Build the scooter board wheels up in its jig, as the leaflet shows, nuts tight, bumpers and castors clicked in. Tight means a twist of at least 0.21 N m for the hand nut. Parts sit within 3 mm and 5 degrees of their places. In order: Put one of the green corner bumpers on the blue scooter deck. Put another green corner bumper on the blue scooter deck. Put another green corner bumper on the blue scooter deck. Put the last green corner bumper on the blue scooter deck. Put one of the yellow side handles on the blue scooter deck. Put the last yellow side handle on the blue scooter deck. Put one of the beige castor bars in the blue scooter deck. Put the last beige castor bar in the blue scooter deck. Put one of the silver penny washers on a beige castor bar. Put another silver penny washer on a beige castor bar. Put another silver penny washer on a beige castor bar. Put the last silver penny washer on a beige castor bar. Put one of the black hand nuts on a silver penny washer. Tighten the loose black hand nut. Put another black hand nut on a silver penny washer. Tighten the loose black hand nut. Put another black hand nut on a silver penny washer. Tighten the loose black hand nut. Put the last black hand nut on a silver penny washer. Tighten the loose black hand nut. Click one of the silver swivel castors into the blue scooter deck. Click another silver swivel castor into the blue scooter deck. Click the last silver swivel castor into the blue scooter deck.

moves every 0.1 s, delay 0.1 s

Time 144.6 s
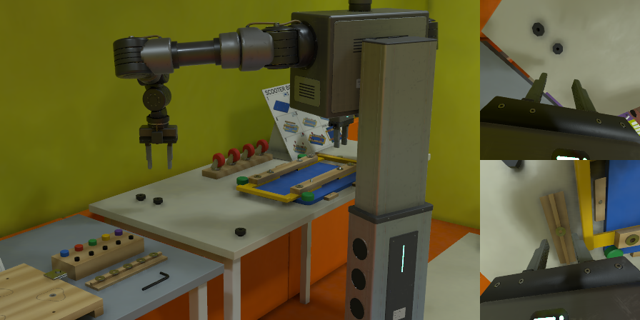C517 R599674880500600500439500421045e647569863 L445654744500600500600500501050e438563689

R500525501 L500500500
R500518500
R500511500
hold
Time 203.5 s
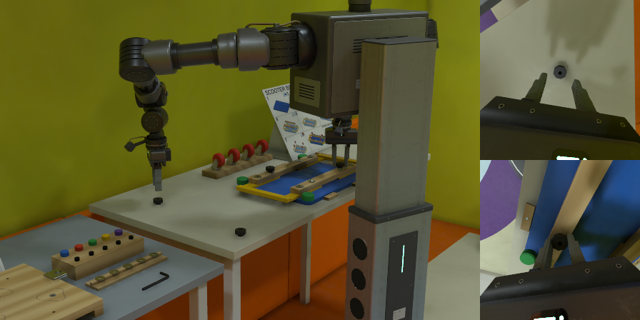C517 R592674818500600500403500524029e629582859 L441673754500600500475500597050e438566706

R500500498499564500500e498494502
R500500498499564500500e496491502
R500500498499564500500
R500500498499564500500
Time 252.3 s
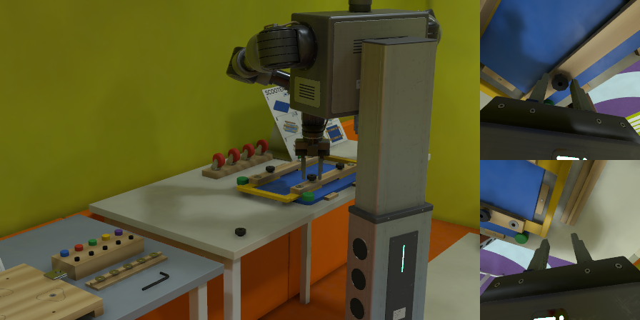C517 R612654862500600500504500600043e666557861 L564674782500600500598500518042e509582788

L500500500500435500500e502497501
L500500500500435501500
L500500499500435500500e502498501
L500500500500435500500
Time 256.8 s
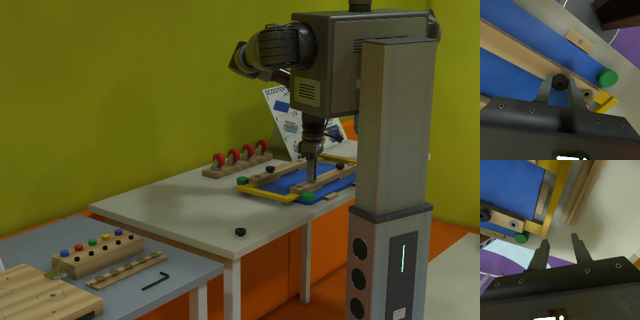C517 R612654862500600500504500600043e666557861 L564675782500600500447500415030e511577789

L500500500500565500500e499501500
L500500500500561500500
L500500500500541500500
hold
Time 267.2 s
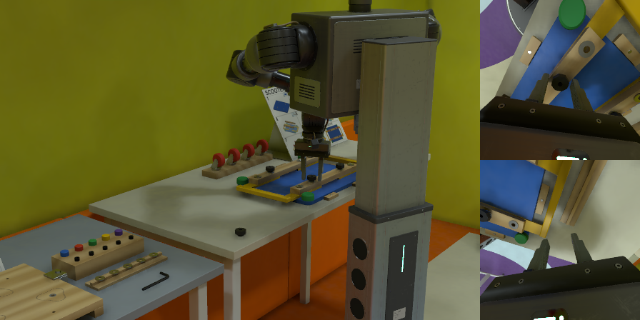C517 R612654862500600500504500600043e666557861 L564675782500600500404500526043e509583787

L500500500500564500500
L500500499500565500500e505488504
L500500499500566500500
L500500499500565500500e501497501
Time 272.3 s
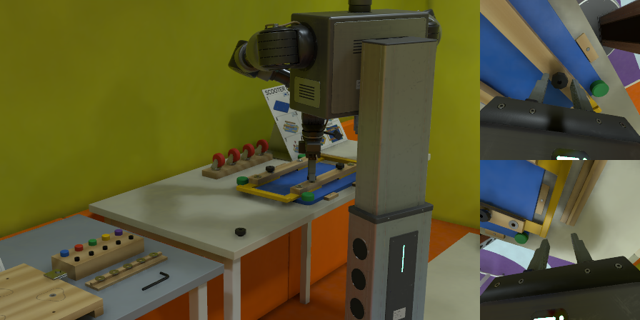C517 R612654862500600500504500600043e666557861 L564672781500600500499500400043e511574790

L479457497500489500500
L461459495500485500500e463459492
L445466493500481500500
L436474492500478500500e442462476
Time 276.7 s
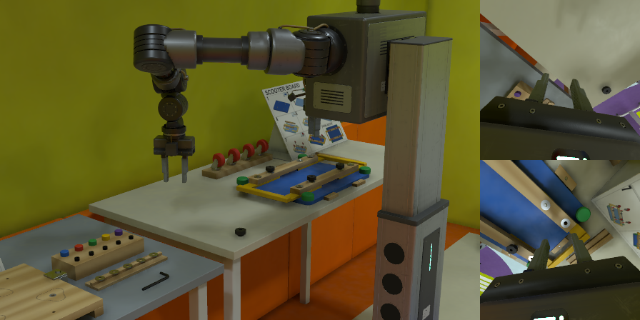C517 R567655853500600500467501595043e619557869 L460655708500600499600500492043e459553655

R502496495 B499500552
B500500561
R497501501 L498501501500499500500 B500500568
B500500572
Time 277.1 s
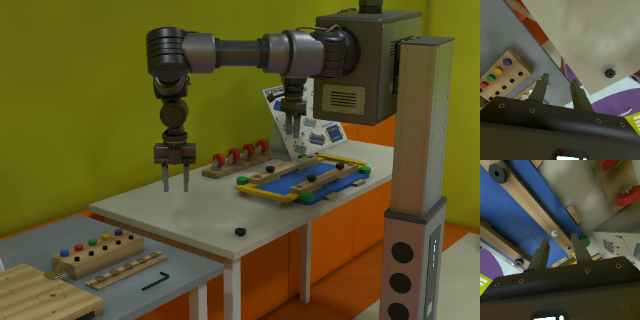C517 R544654842500600500451500587043e591557869 L465654681500600500600501510043e471553630

R499500500 B500500577
B500500579
L502499497 B500500579
B500500579
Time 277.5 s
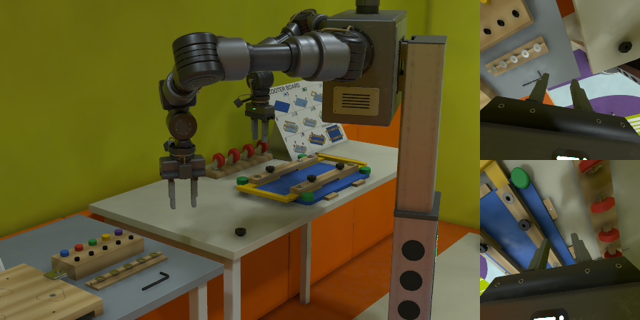C517 R515654824500600500432500574043e555557861 L476654649500600500594501533043e494553601

B500500577
B500500573
B500500566
B500500560
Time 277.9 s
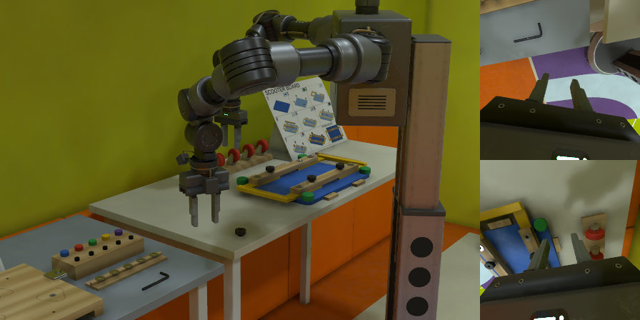C517 R492655802500600500418500557043e523557846 L493654622500600499585500553043e522553579

L500500501 B500500551
B500500543
R500500502 B500500531
B500500520
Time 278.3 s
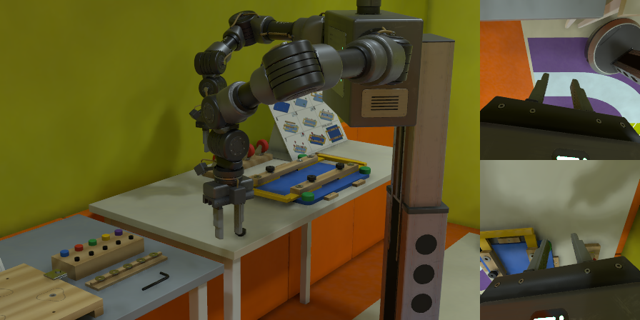C517 R482654786500600500411500546043e506557834 L505654608500600500577500564043e540553569

R501500502 L500499501 B500500509
L499499501500501500500
hold
hold
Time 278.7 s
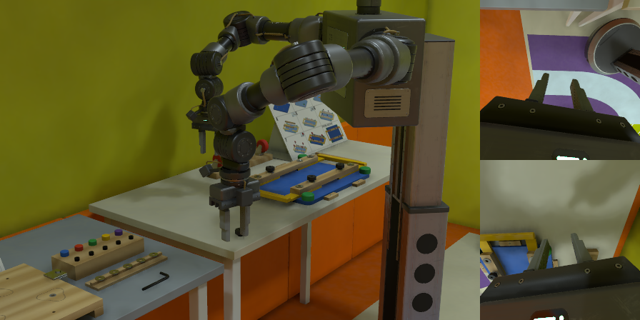C517 R481654785500600500410500544043e504557833 L507654607500600499577501564043e542553568

hold
L501500500
R501500500
hold
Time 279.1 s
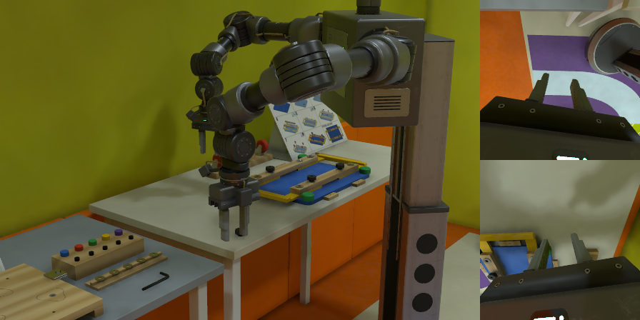C517 R481654785500600500410500544043e505557833 L507654607500600500577500564043e542553568

hold
hold
R502501491500496500507
R505501481500491500500
R509502467500482500500
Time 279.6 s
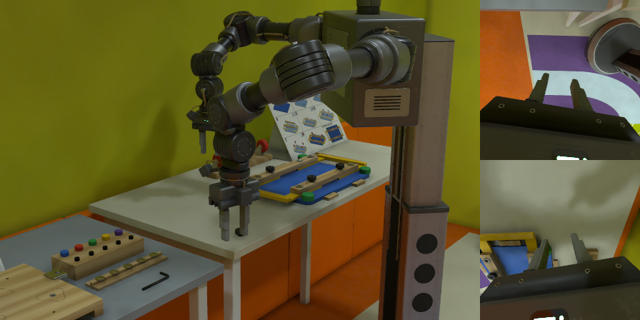C517 R482655783500600500409500541046e503557831 L507654607500600499577501564043e542553568

R511502457500474500500
R514503448500464500500
R515503444500457500500e472500451
R516503444500452500500
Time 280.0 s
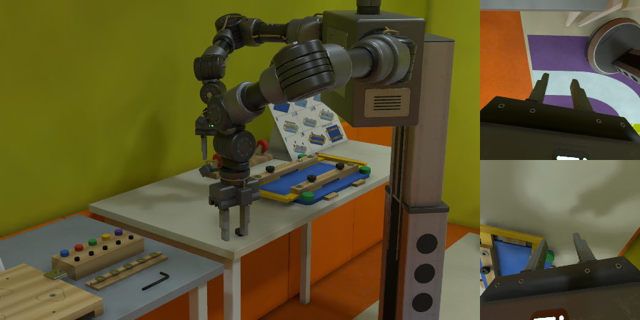C517 R487656766500600500400500503050e494558816 L507654607500600499577501564043e542553568

R515503446500451500500
R514503449500452500500
R513503451500452500500
R513504452500452500500e488501449
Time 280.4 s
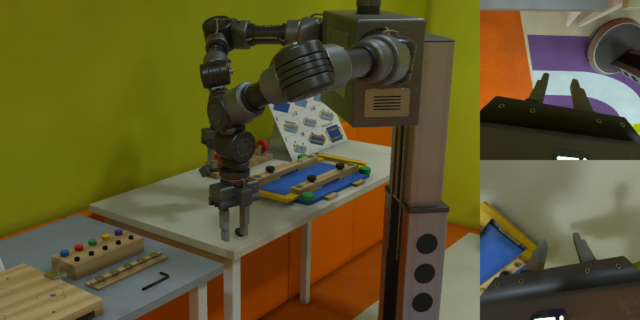C517 R493657744500600500420500440050e486559795 L507654607500600499577500564043e542553568

R514504452500452500500e491500447
R514504451500452500500e494500446 Le500499500
R513504449500452500500e497501445
R514507446500452500500e501502441
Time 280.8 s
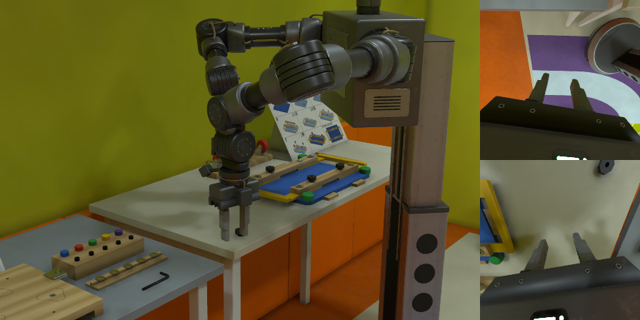C517 R499659725500600500474500403050e484560773 L507654607500600499577500564043e542553568

R516509444500453500500
R516511442499457500500
R516515444499464500500
R513519453500476500500
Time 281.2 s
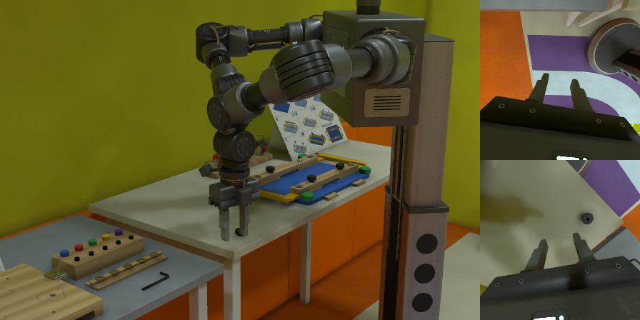C517 R505663703500600500535500406050e487563749 L507654607500600500577501564043e542553568

R510521464500488500500
R506521478499496500500
R503517489
R501512496
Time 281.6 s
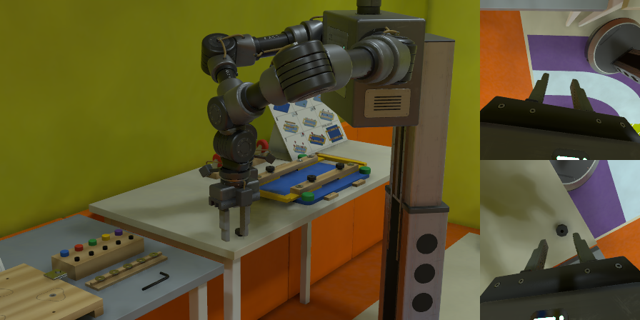C517 R509671690500600500550500414050e492569738 L507654606500600500577500564043e542553568

R500507499
hold
hold
hold
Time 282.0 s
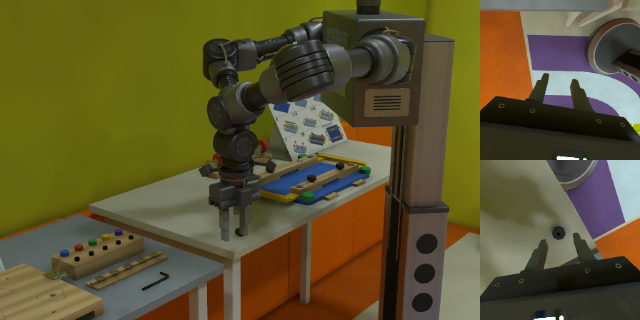C517 R509673689500600500550500414050e492571738 L507654607500600500577500564043e542553568

R498512501
R497523502
R497529501e505528502
R498525501e505526502
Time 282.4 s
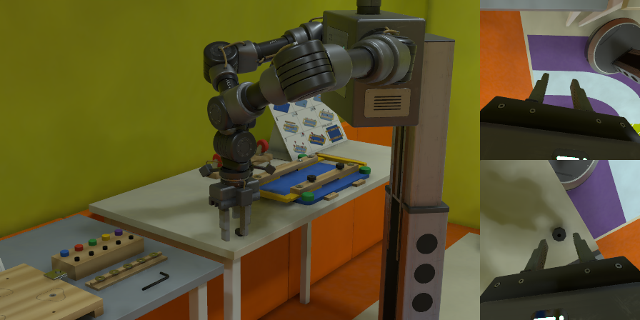C517 R508679690500600500550500413050e493577738 L507654607500600500577500564043e542553568

R499518501e504518501
R500510500
R500504500
hold
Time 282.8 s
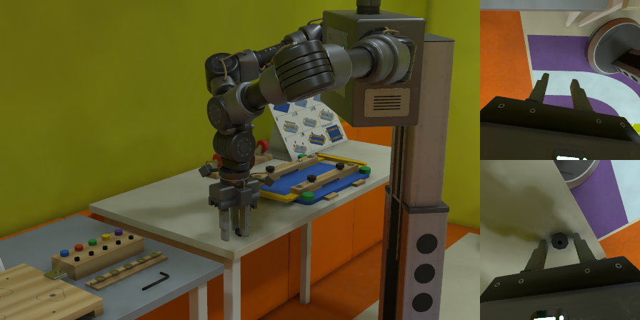C517 R508686690500600500550500413050e494582738 L507654607500600500577500564043e542553568

hold
R500500500
hold
R500500500500500500473
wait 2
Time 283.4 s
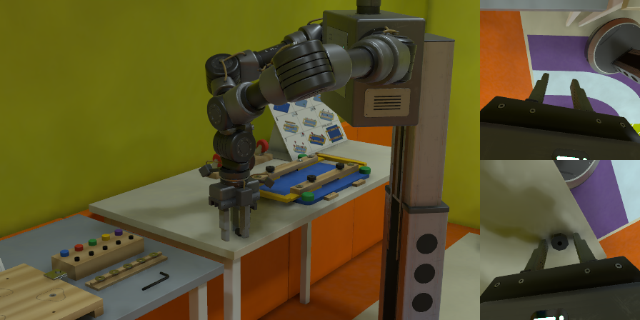C517 R508686690500600500550500413044e494582738 L507654607500600500577500564043e542553568

hold
hold
R501500500500500500493
R500495502500500500504
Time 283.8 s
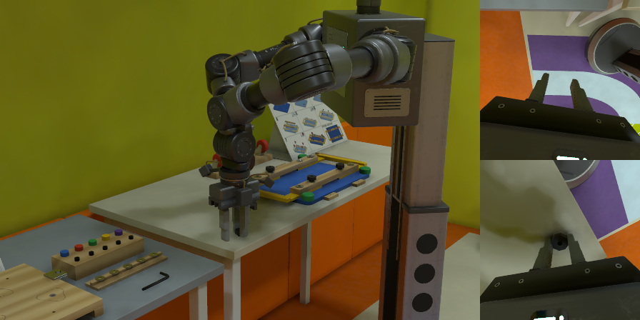C517 R508686690500600500550500413029e494582738 L507654607500600500577500564043e542553568

R499487504
R494482514500498500500
R489483530500496500500
R485486547500493500500
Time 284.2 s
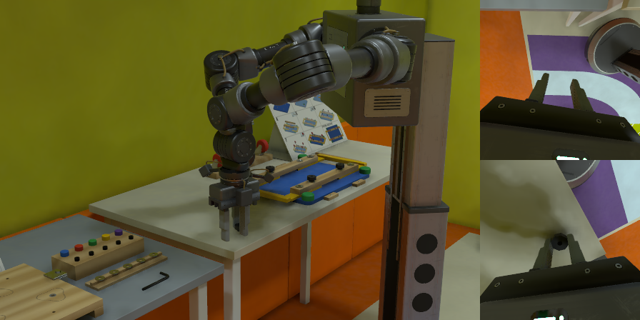C517 R506681693500600500552500414029e491577744 L507654606500600500577500564043e542553568

R485488561500489500500
R490489568501486499500
R495489570501484499500
R501490570500482499500e496481562
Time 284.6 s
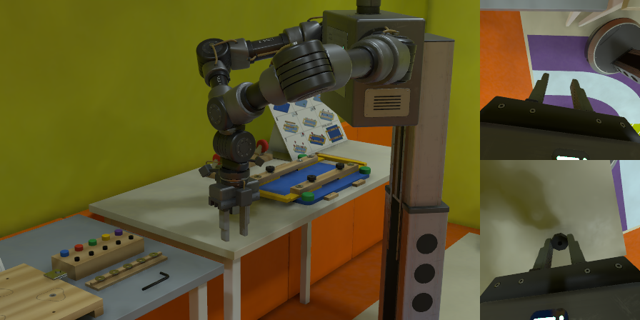C517 R501676717500600500564500423029e485570768 L507654607500600500577500564043e542553568

R505491570500481500500e501486568
R510491570500480500500e508495574
R514492570500480500500e515499574
R517493570501480500500e522503576
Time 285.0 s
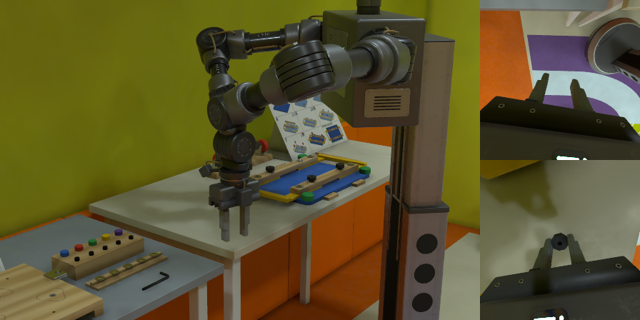C517 R503672745500600500582500443029e487567796 L507654606500600500577500564043e542553568

R520493568501481500500e528501575
R525493567501482499500e538506577
R527492565500484500500e547503576
R529493564500485500500
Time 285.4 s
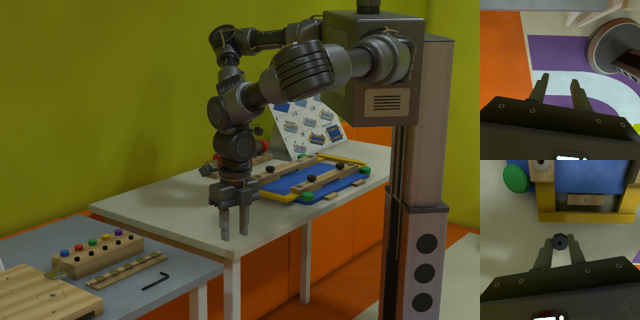C517 R510669772500600500594500466029e501568827 L507654607500600500577500564043e542553568

R532494563500487500500
R535494562500489500500e574498565
R537494560501491500500e581497560
R539494559501492500500
